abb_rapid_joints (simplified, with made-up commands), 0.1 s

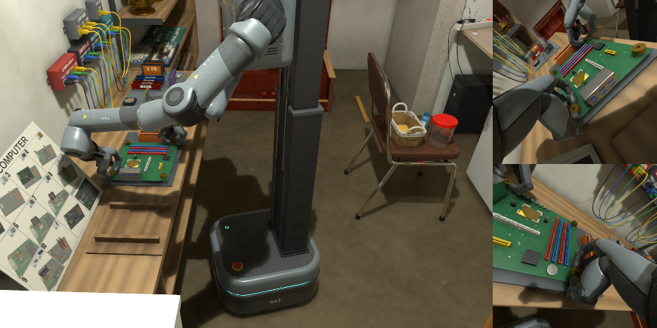R joints -6 15 -65 102 -36 -93 99, 339 -37 30, 0 -1 -100, 81 -58 1, 7, tips 17 30 107, 25 63 108, 6 44 66, -13 42 59. L joints 47 26 -53 56 93 -74 -93, 558 103 31, 1 0 -100, 42 91 0, 7, tips 18 -30 107, 25 -64 109, 6 -44 65, -13 -42 58. Torso joints 763. Base. Camera 366 1248 872, -18 -78 -60, -97 23 0
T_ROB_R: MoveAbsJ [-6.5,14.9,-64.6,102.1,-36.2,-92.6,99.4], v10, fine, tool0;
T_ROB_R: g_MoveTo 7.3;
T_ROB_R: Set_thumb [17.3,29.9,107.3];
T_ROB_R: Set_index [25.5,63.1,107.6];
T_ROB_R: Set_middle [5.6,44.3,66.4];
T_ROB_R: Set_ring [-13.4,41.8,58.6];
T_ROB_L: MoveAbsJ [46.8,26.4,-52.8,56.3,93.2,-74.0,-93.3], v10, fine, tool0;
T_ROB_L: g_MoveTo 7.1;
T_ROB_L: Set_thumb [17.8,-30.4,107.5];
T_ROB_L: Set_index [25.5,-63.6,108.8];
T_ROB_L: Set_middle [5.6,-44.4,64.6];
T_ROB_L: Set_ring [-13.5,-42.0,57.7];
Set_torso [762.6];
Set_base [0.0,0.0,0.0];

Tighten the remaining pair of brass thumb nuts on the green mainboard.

T_ROB_R: MoveAbsJ [-6.5,15.0,-64.4,102.5,-35.9,-92.6,99.2], v20, fine, tool0;
T_ROB_R: g_MoveTo 0.0;
T_ROB_R: Set_thumb [18.1,33.7,106.0];
T_ROB_R: Set_index [25.4,60.8,107.2];
T_ROB_R: Set_middle [5.6,43.9,65.3];
T_ROB_R: Set_ring [-13.4,41.7,58.8];
T_ROB_L: MoveAbsJ [47.0,26.3,-52.9,56.1,93.4,-74.2,-93.3], v20, fine, tool0;
T_ROB_L: g_MoveTo 0.0;
T_ROB_L: Set_thumb [17.8,-35.0,106.0];
T_ROB_L: Set_index [25.5,-59.8,106.9];
T_ROB_L: Set_middle [5.6,-44.0,64.2];
T_ROB_L: Set_ring [-13.3,-41.9,57.5];
